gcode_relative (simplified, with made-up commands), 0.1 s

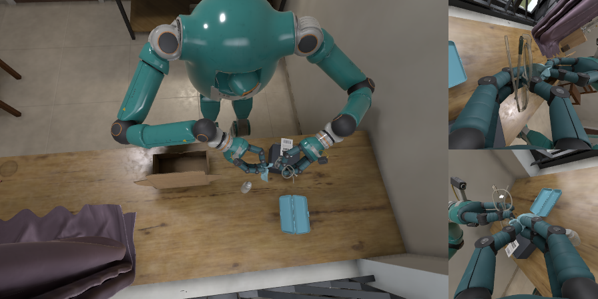R 466 46 609, 41 77 -48, 50 -63 -59, 0, tips 0 -9 145, 12 3 146, -12 1 146. L 479 124 599, 41 -78 -48, -50 -63 60, 0, tips 0 6 144, 12 -6 146, -12 -5 145. Base. Camera 652 -135 1354, -32 8 -94, 10 99 5

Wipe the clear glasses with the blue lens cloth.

T1 G91 G1 X0.0 Y0.0 Z0.0 A0.0 B0.0 C0.0 S0.6
